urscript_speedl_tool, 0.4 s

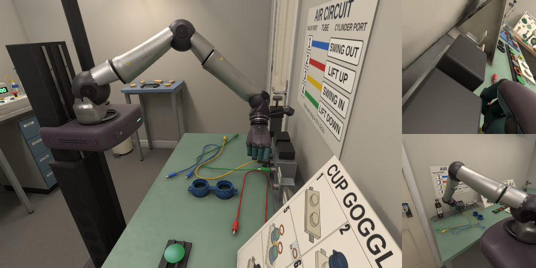R 181 415 596, -2 98 -19, -23 -19 -96, 0, tips 16 36 105, 19 58 108, 7 45 63, -10 43 56, -22 42 51. Base. Camera 454, -3 43 90, 100 7 0

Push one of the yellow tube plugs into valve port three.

speedl(in_tool([-0.020, 0.017, -0.040, 0.00, 0.00, 0.00]), a=5)
rq_move(216)
set_thumb([-0.003, -0.035, 0.006])
set_index([-0.006, 0.040, 0.005])
set_middle([0.000, -0.001, 0.011])
set_ring([0.001, 0.000, 0.008])
set_little([0.000, -0.004, 0.005])
set_base([0.001, 0.000, 0.001])
